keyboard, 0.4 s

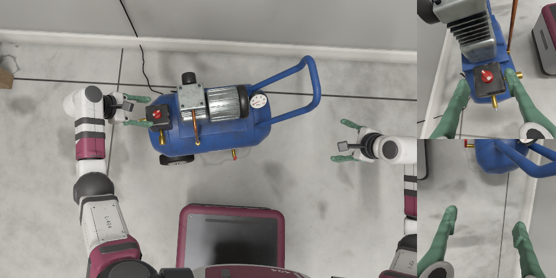R 404 882 166, -22 93 28, 24 -22 94, 100. L -193 904 262, 70 71 10, 14 0 -99, 64. Camera 1352, 0 98 19, 100 0 0

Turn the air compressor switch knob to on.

L> a39 r51 s6 z20
